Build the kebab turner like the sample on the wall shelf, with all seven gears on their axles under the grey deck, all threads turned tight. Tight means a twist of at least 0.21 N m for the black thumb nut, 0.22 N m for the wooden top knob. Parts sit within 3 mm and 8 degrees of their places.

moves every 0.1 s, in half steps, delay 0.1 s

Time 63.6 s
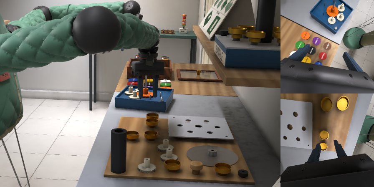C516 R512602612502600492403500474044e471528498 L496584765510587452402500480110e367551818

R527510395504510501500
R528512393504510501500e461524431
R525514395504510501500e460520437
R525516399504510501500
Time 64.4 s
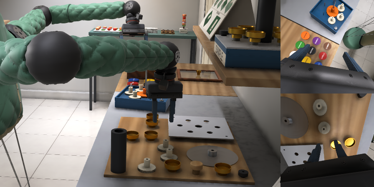C516 R524611570500600499401500489044e452540467 L496584765510587452402500480110e367551818

R509532455504508501500e488520484
R503518480
R501506492
hold
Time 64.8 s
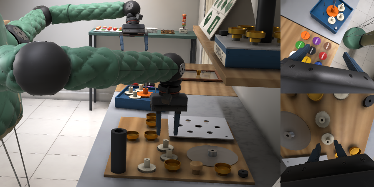C516 R526616564500600500400500493044e449542464 L496584765509587452402500480110e367551818

hold
R494514499
R492532501
R494540501
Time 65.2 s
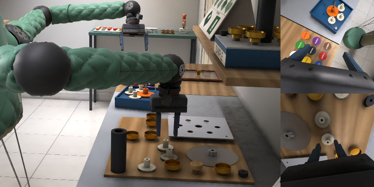C516 R525619564500600500400500492044e449544464 L496584765509587452402500481110e368551818

R496536501500500498500
R496522499
hold
R498498498
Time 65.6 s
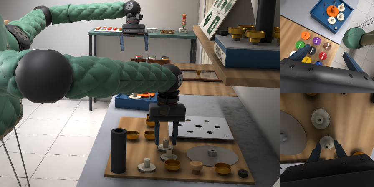C516 R525625564501600500400501493044e450546464 L496584765509587452402500480110e368551818

hold
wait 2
R498496500500500500460
R498496500500500500460
R498498498500500500460
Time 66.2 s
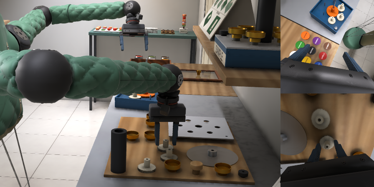C516 R525625564501600500400501492038e450546464 L496584765509587452402500480110e368551818

R498498498500500500473
hold
hold
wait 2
R497478504498502500500
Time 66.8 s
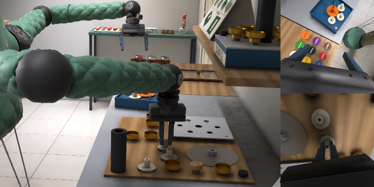C516 R525625564500600500400500492016e450546464 L496584765509587452402500480110e368551818

R500458514498506500500
R503446543496510499500e534464542
R507450570494514499500
R511458595494514499500
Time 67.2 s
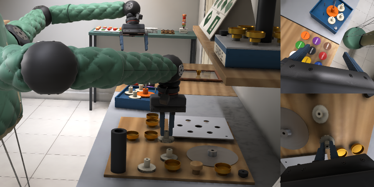C516 R526616573501600497400501499016e455540471 L496584765510588453402500480110e367551818

R512470601494514501500
R512478601494514501500e568480594
R510480603496514499500e565480600
R510482603496512499500e560484601
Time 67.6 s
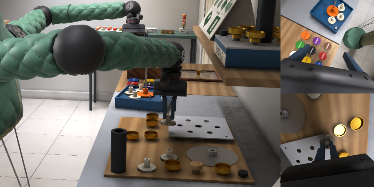C516 R529611595499600493400500509016e468534489 L496584765509587452402500481110e368551818

R509484605496512499500e558490605
R509488605496512499500e554494606
R511488607496512499500e551496612
R511488605496512499500e548496617
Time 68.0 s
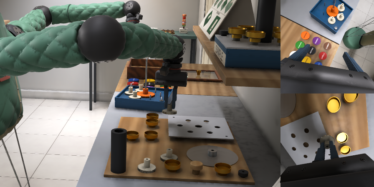C516 R531609617498599489402500518016e478531510 L496584765509587453402500481110e367551818

R509488605496510499500e542500614
R509488605496510499500e538502618
R509490607498512502500e533504621
R507490605498512502500e527508618
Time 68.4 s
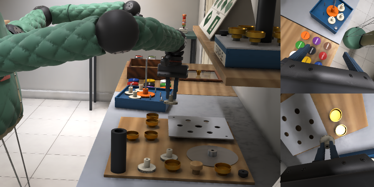C516 R534607640496599486404500526016e485530533 L496584765509587452402500481110e367551818

R507488605496512499500
R507490605496510499500
R507490607498510500500
R503490604498510500500
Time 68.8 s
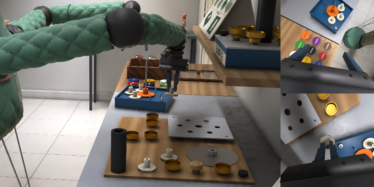C516 R536605663495599484406500534016e489531556 L496584765509587452402500481110e368551818

R499490605498512500500
R492490608500510500500
R488492608502510498500
R479494604505508497500
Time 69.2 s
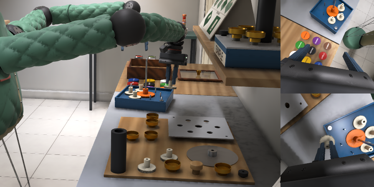C516 R535604686493598484409500541016e488533578 L496584765509587452402500481110e368551818

R467498602507508495500e488518599
R451504591513504492500e489510567
R439512577520500491500
R447520550520498491500
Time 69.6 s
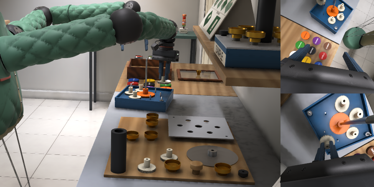C516 R526606705497600492410501544016e487533590 L496584765509587452402500481110e368551818

R461526526517498493500
R480518509
hold
R498498500
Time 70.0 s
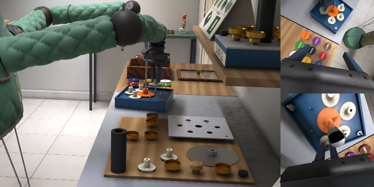C516 R521610709500600500410501543016e487535588 L496584765509587452402500481110e368551818

hold
hold
R498502498
R498508498
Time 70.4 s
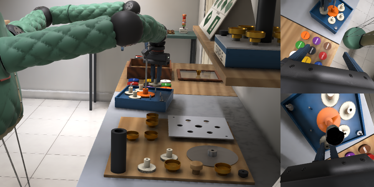C516 R521610710500600500410501543016e487535588 L496584765509587452402500480110e368551818

R498512500
R498512500
R498512500
R498510498502500500500
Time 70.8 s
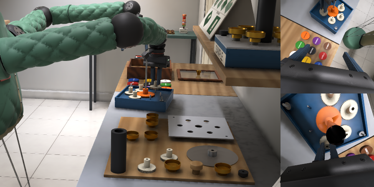C516 R521614710500600499410501543016e488537589 L496584765509587452402500480110e368551818

R496504497
hold
hold
R498506498
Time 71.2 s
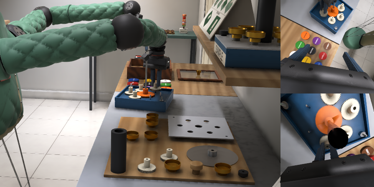C516 R521615710500600500410500543016e488538588 L496584765509587452402500480110e368551818

R498514498
R498516498
R498512498
R496506497
